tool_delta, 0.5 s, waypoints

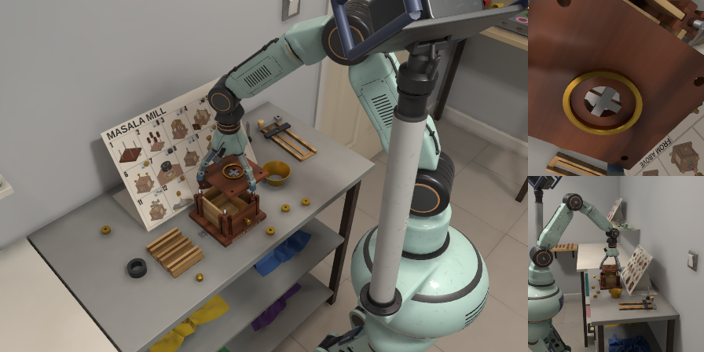R -75 900 976, 1 100 0, -70 1 72, 142, tips 0 -86 144, 75 42 145, -74 42 145. Base. Camera 1049, 1 68 73, 100 -2 0

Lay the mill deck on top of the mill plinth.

R529495515500501500499t500509503i482493506m519492506 B500500500
